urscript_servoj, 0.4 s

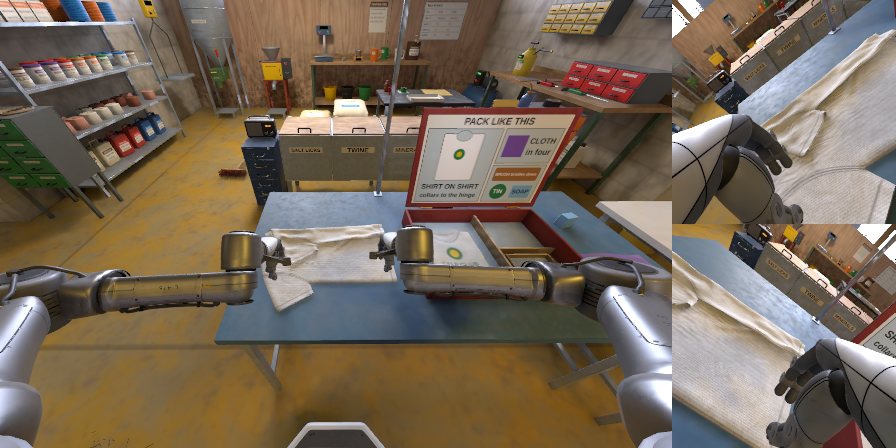R joints 50 53 -74 125 23 -79 87, 585 -156 82, 1 0 -100, 100 1 1, 31, tips 15 27 134, 25 74 135, 7 74 135, -11 75 131. L joints 47 57 -72 131 23 -82 88, 554 178 94, 0 0 -100, -100 -1 0, 44, tips 14 -21 134, 25 -80 135, 6 -81 135, -11 -83 132. Torso joints 703. Base. Head 0 42. Camera 139 0 649, 74 0 -67, 0 -100 0
servoj([0.8704, 0.9265, -1.2910, 2.1762, 0.3974, -1.3750, 1.5171]) # right
rq_move(179) # right
set_thumb([0.015, 0.027, 0.134]) # right
set_index([0.025, 0.074, 0.135]) # right
set_middle([0.007, 0.074, 0.135]) # right
set_ring([-0.011, 0.075, 0.131]) # right
servoj([0.8140, 0.9971, -1.2500, 2.2924, 0.3935, -1.4277, 1.5295]) # left
rq_move(148) # left
set_thumb([0.014, -0.021, 0.134]) # left
set_index([0.025, -0.080, 0.135]) # left
set_middle([0.006, -0.081, 0.135]) # left
set_ring([-0.011, -0.083, 0.132]) # left
set_torso([0.703])
set_base([0.000, 0.000, 0.0000])
set_head([-0.0016, 0.7329])

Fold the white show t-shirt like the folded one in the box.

servoj([0.8419, 0.9202, -1.3021, 2.1492, 0.3584, -1.3463, 1.5167]) # right
rq_move(180) # right
servoj([0.7761, 0.9800, -1.2951, 2.3279, 0.3192, -1.4588, 1.5719]) # left
rq_move(177) # left
set_thumb([0.014, -0.027, 0.134]) # left
set_index([0.025, -0.074, 0.135]) # left
set_middle([0.006, -0.074, 0.135]) # left
set_ring([-0.011, -0.075, 0.132]) # left
